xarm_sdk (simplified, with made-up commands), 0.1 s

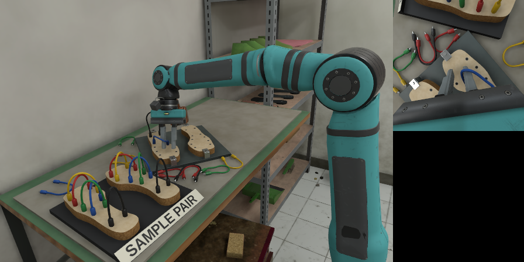R 661 26 64, -15 30 -94, 89 45 0, 23. Camera 47 670 490, 56 -73 -39, -81 -58 -6
arm.set_servo_cartesian([661.4, 26.0, 64.4, -180.0, -19.7, 116.7])
arm.set_gripper_position(175)

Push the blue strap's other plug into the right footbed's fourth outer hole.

arm.set_servo_cartesian([616.6, 53.0, 71.5, -180.0, -19.7, 123.3])
arm.set_gripper_position(171)
